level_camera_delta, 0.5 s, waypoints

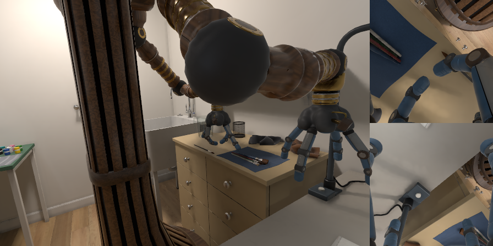R 381 247 515, 0 100 0, -50 0 87, 195, tips 0 -110 179, 109 0 179, 0 109 179, -110 0 179. L 157 298 937, 0 100 -1, -88 0 -47, 17, tips 0 18 163, 144 0 160, 0 -18 163, -146 0 158. Base. Camera 494, -1 18 98, 100 7 0

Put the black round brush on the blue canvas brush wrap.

R500500500500500500500t500500500r500500500 L444512554500500501501t500499500i503500497m500500500r500500500
